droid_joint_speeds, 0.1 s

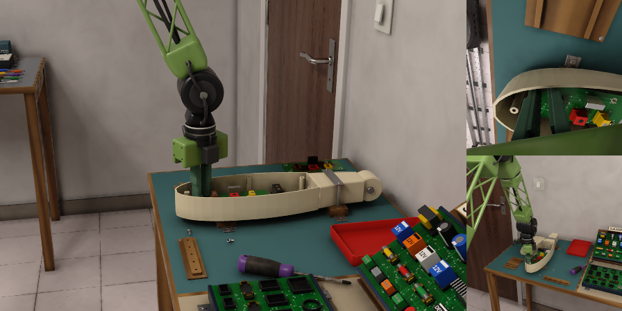R joints 1 39 118 0 24 63, 754 -11 838, -1 0 -100, 89 45 -1, 12. Torso joints 594. Base. Camera 584 -1248 1414, 18 92 -36, 98 -19 0

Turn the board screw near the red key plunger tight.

[0.04, -0.01, 0.04, 0.00, -0.03, -0.05, 0.89, 0.000, 0.001, 0.001, 0.01]
